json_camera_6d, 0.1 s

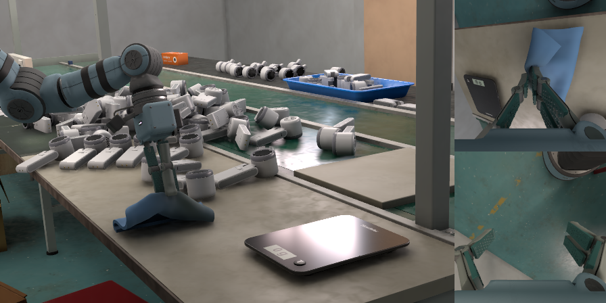R -326 210 570, 6 97 23, 29 -23 93, 120. L -105 63 1208, 21 97 -9, -41 17 90, 6. Camera 1163, -6 -97 -23
{"right": {"position": [-0.326, 0.210, 0.570], "rotation": [-0.954, -0.011, 0.299, 0.293, -0.234, 0.927], "gripper": 0.120}, "left": {"position": [-0.105, 0.063, 1.208], "rotation": [-0.887, 0.154, -0.436, -0.410, 0.173, 0.895], "gripper": 0.006}}

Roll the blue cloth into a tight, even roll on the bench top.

{"right": {"position": [-0.326, 0.210, 0.570], "rotation": [-0.954, -0.012, 0.299, 0.293, -0.236, 0.927], "gripper": 0.120}, "left": {"position": [-0.086, 0.081, 1.175], "rotation": [-0.882, 0.162, -0.443, -0.427, 0.125, 0.896], "gripper": 0.006}}
